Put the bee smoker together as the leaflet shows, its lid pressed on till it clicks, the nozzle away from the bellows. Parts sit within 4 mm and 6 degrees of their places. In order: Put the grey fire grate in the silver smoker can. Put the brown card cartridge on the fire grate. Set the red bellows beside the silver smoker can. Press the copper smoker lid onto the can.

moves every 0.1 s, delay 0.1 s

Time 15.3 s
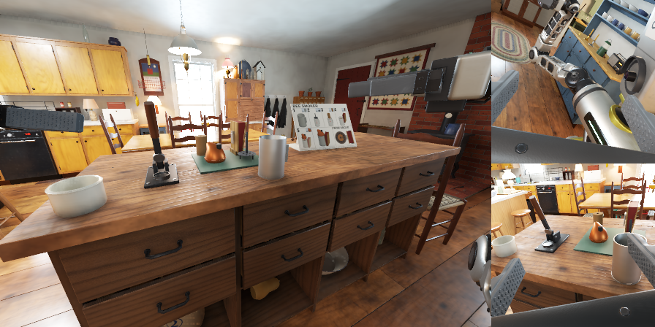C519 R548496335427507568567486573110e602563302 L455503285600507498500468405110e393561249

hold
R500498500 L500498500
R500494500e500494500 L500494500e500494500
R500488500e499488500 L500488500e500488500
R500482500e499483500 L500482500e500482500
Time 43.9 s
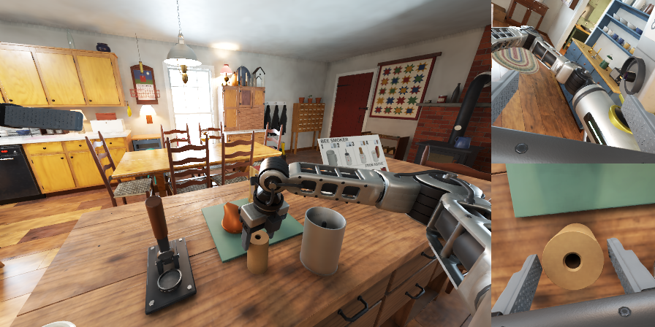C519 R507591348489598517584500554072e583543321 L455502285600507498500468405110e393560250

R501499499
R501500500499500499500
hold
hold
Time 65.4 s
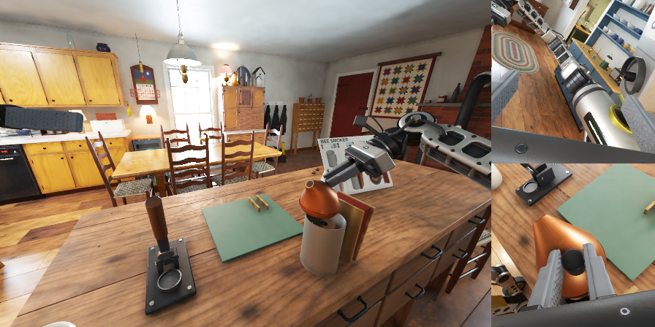C519 R553552357422563507509499600022e615543288 L455503285600507498500468405110e393560250

hold
R501500500500500499500
hold
hold
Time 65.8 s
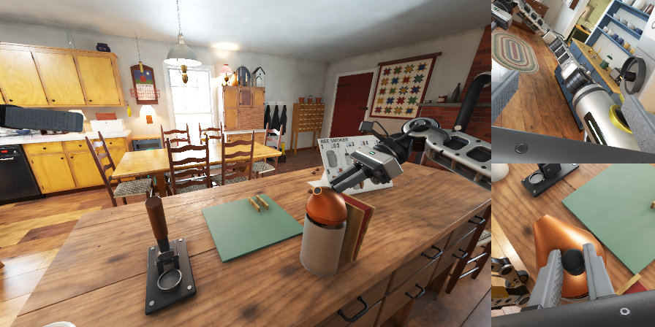C519 R556554355423563504506500600022e615543287 L455503285600507498500468405110e393560249

R501506501500498501500
R501511501500497501500
R501513501
R501511501
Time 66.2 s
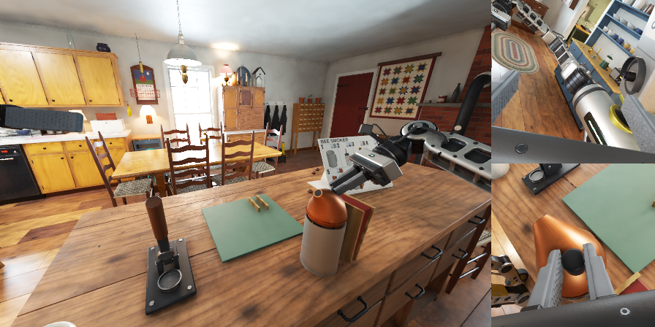C519 R556556356422563503504500600022e615543287 L455503285600507498500468405110e393560249

R500509500
R500508500
R500511500
R500513501
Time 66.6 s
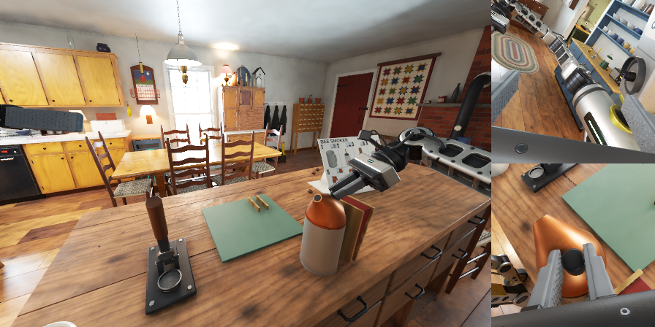C519 R556559356422562503503500600022e615543287 L455503285600507498500468405110e393561250

R500513501
R500512501
R500508501
R500503501
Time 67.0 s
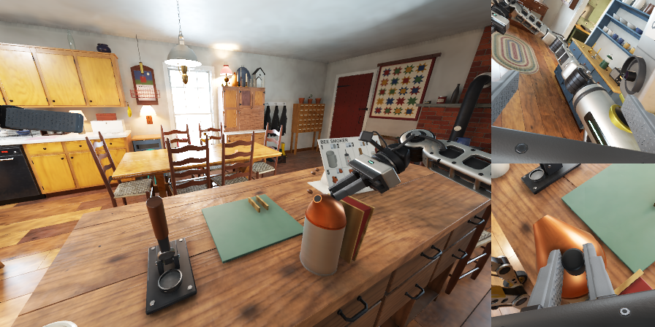C519 R556559356421561503503499600022e616543287 L455503285600507498500468405110e393561250

R500498501
R500494501
R500493500
hold
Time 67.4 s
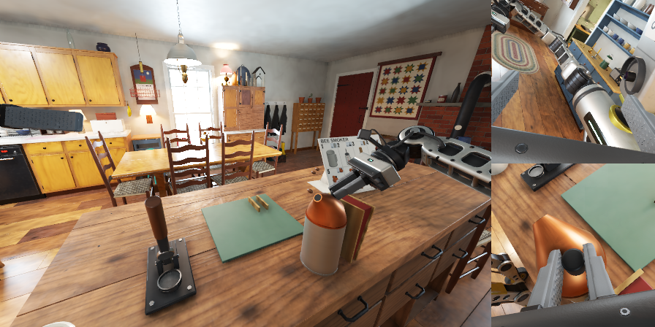C519 R556559356423564502503501600022e615543286 L455503285600507498500468405110e393560249

hold
hold
hold
R500501499
R500504499500500501516
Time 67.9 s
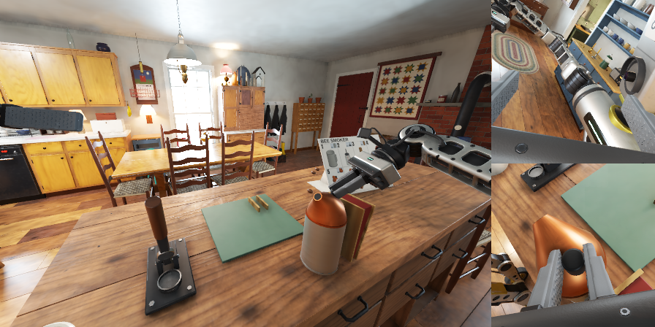C519 R556558356423563502503500600022e615543287 L455503285600507498500468405110e393560249

R500503499
hold
hold
hold
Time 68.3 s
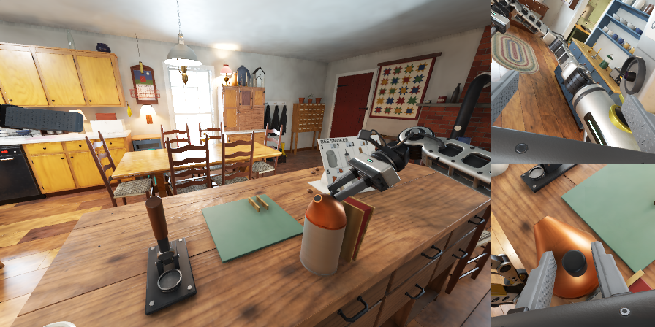C519 R556559356422563503503500600038e615543287 L455503285600507498500468405110e393561250

hold
hold
R504490500
R509479500500500500518
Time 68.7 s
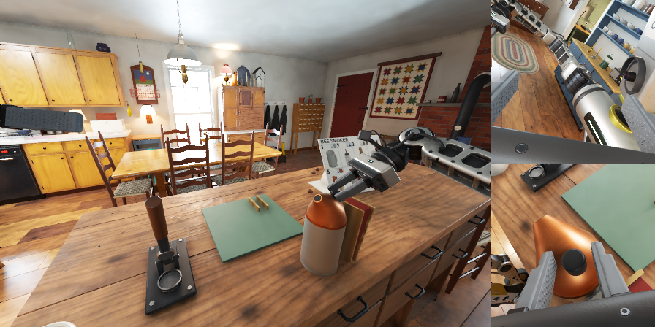C519 R556559356422563502503501600038e615543286 L455503285600507498500468405110e393560250

R519473500
R528473499500499500529
R535476499
R538481499
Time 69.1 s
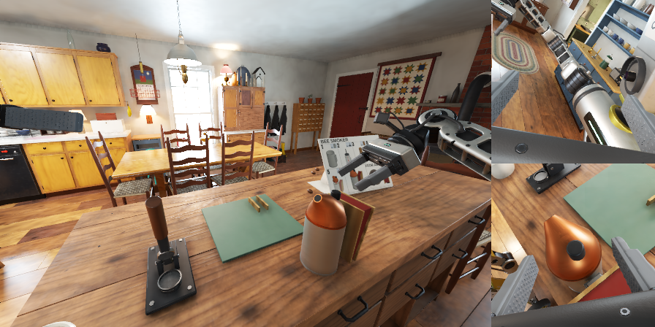C519 R566548356422563502503500600079e615542288 L455503285600507498500468405110e393561250

R533486498
R523490499
R512495500
hold
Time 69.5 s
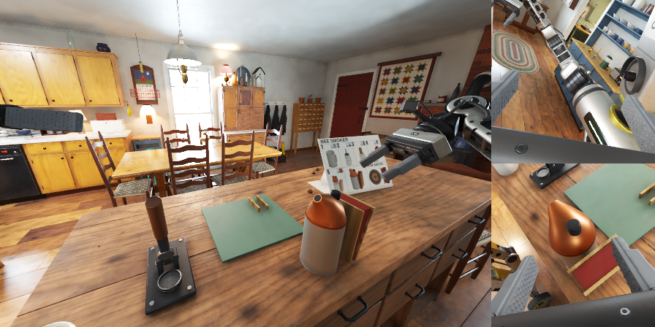C519 R578542355422562502503500600079e613541290 L455503285600507498500468405110e393561250

R500500500
hold
hold
hold
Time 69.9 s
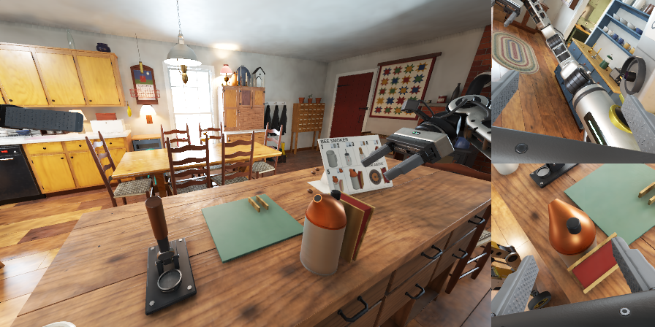C519 R579542355422563502502500600079e613541291 L455503285600507498500468405110e393560250

hold
hold
hold
hold
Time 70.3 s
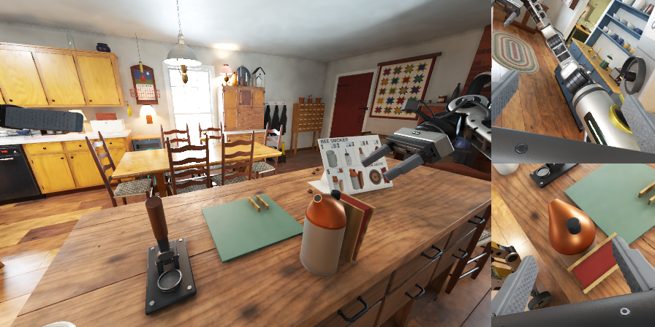C519 R579542355422563502503500600079e613541291 L455503285600507498500468405110e393560250

done
